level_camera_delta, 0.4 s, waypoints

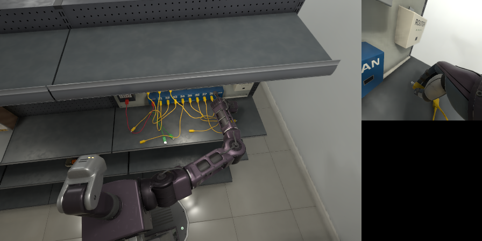R 285 891 605, 5 94 35, 98 -10 15, 9, tips 13 29 104, 17 51 105, 3 49 105, -11 44 102, -24 46 92. Base. Camera 2001, -1 87 50, 100 1 0

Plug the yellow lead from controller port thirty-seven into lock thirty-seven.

R498476467516454480491t501518493i500490496m501493497r500500500l500500500 B500500500
